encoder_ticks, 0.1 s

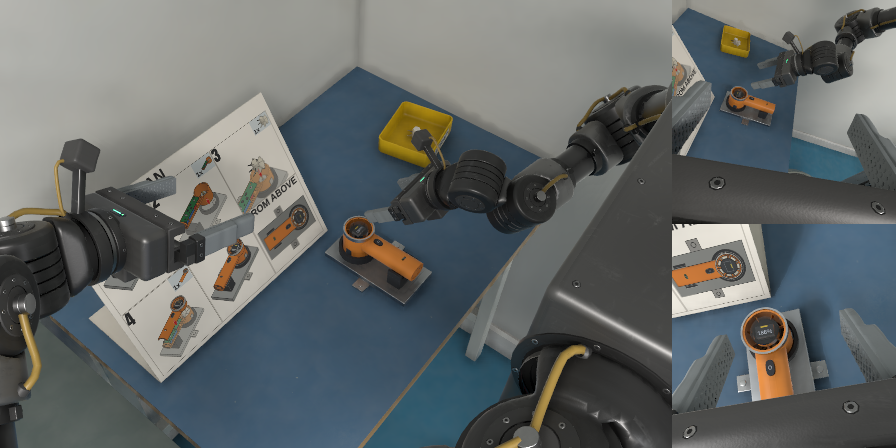R joints 24 38 -78 121 59 -74 -156, 485 -227 153, 71 -3 -70, -4 -100 0, 85. L joints 64 49 -42 107 -65 33 -107, 494 155 480, -7 -92 -38, -99 0 17, 110. Torso joints 897. Camera 94 457 1030, 38 -51 -77, -80 -60 0
2326,2484,1165,3427,2715,1204,276,85,2779,2605,1571,3265,1307,2426,835,110,897

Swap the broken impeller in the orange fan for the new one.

2322,2499,1195,3445,2676,1190,293,85,2779,2606,1571,3265,1307,2426,835,110,897
